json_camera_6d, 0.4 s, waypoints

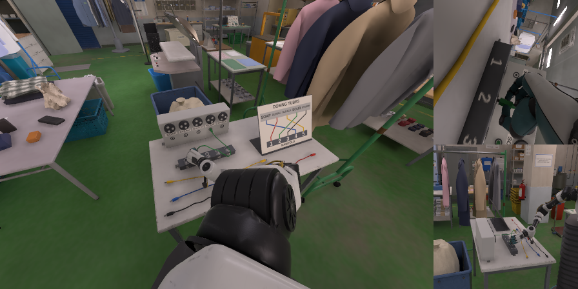R -115 54 850, 9 -32 94, -99 -15 5, 2, tips 16 36 106, 18 59 107, 6 45 63, -10 43 56, -22 42 51. Base. Head -67 45. Camera 1514, 1 -71 -71
{"arm": {"position": [-0.115, 0.054, 0.850], "rotation": [-0.129, 0.936, 0.326, -0.987, -0.153, 0.047], "gripper": 0.002, "thumb": [0.016, 0.036, 0.106], "index": [0.018, 0.059, 0.107], "middle": [0.006, 0.045, 0.063], "ring": [-0.010, 0.043, 0.056], "little": [-0.022, 0.042, 0.051]}, "base": [0.000, 0.000, 0.000], "head": [-1.169, 0.780]}

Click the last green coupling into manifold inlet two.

{"arm": {"position": [-0.110, 0.062, 0.854], "rotation": [-0.125, 0.939, 0.320, -0.987, -0.149, 0.054], "gripper": 0.000, "thumb": [0.021, 0.056, 0.092], "index": [0.023, 0.039, 0.094], "middle": [0.006, 0.045, 0.063], "ring": [-0.010, 0.043, 0.055], "little": [-0.022, 0.042, 0.051]}, "base": [0.000, 0.000, 0.000], "head": [-1.168, 0.780]}
